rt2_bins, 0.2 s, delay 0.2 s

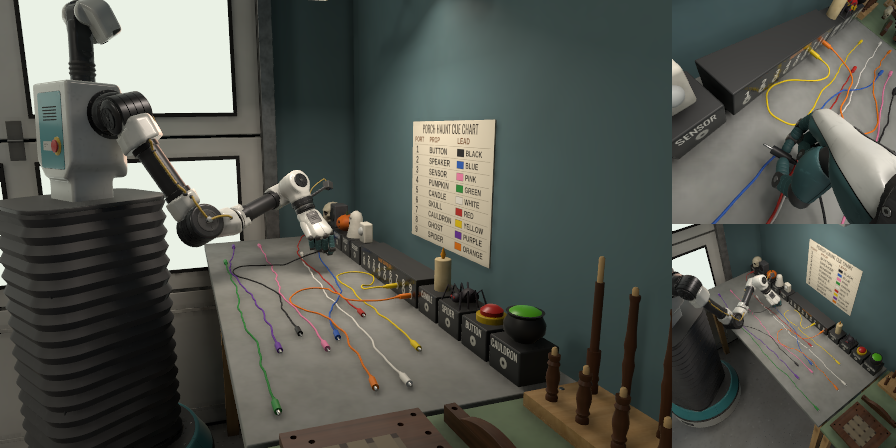R 444 -471 46, 26 9 -96, -31 -93 -18, 1, tips 18 35 106, 19 57 108, 6 45 63, -10 42 56, -22 41 51. Base. Camera -666 -1417 419, 76 62 -19, 63 -78 -2

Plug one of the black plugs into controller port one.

0 126 114 122 126 128 108 255 128 128 128 128 128 128 128 128 128 128 128 128 128 128 128 128 128 128
